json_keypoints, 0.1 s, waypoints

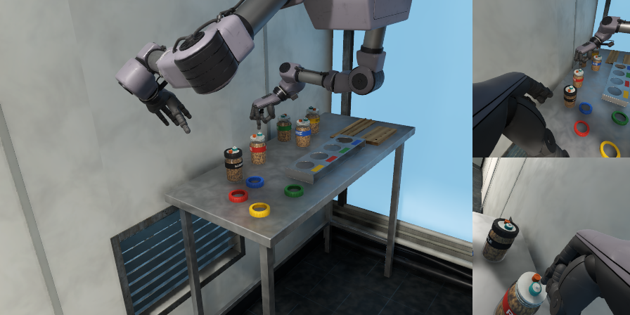R 466 -130 152, 13 24 -96, 63 73 27, 0, tips 21 44 80, 20 45 124, 5 43 74, -11 40 66, -27 37 59. L 351 331 321, -32 -38 -87, -77 64 0, 96, tips 15 12 123, 26 -105 124, 5 -106 125, -16 -106 122, -40 -102 103. Base. Camera -521 1059 687, 63 -67 -39, -75 -66 -7
{"right": {"points": [450.7, -159.4, 267.3, 459.6, -137.4, 149.3, 472.1, -122.7, 154.7], "thumb": [20.8, 43.9, 80.3], "index": [20.2, 45.2, 123.8], "middle": [5.0, 43.4, 74.3], "ring": [-11.3, 39.6, 66.4], "little": [-27.0, 37.4, 59.2]}, "left": {"points": [389.8, 376.5, 425.0, 306.6, 368.1, 321.2, 395.5, 293.6, 320.8], "thumb": [15.1, 12.0, 123.1], "index": [25.9, -105.4, 124.4], "middle": [5.0, -106.2, 125.3], "ring": [-16.1, -106.3, 121.7], "little": [-39.7, -102.0, 103.2]}, "base": [0.0, 0.0, 0.000]}

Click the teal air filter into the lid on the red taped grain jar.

{"right": {"points": [444.9, -161.7, 255.6, 454.3, -139.5, 137.6, 466.9, -125.0, 143.0], "thumb": [21.2, 45.1, 80.5], "index": [20.3, 47.3, 124.3], "middle": [5.0, 43.3, 74.2], "ring": [-11.1, 39.0, 67.0], "little": [-26.9, 37.4, 59.2]}, "left": {"points": [389.7, 376.4, 424.9, 306.5, 368.1, 321.1, 395.5, 293.6, 320.7], "thumb": [15.0, 11.9, 123.1]}, "base": [0.1, -0.5, 0.000]}
